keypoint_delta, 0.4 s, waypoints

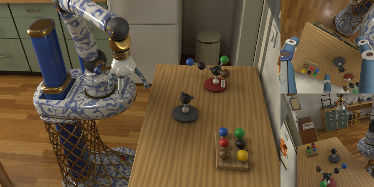R -102 672 906, 0 100 0, 18 0 98, 142, tips 0 -81 147, 70 40 147, -70 40 147. Base. Camera 1001, -5 60 80, 100 7 0

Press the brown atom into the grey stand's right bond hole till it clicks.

R583539493498490514515508448t500515500i483490500m517490500 B500500500
